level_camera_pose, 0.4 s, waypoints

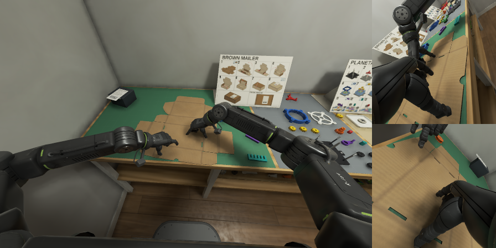R 55 517 400, 1 100 1, -98 0 20, 62, tips 13 -12 103, 13 90 103, 5 37 63, -8 34 56, -17 33 50. L -76 479 295, 19 97 13, -85 23 -47, 48, tips 13 2 104, 13 -81 104, 5 -36 63, -8 -34 56, -17 -32 50. Base. Head 2 47. Camera 527, 0 73 68, 100 0 0
R514629350501600501402500520062t500500500i500500500m500500500r500500500l500500500 L481620324519597513415523453048t500500500i500500500m500500500r500500500l500500500 B500500500 E500500

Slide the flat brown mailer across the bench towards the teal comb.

R514628350502600499402502520048t506504502i504482505l499500499 L463620345508600505406509468048m501500500l499500500
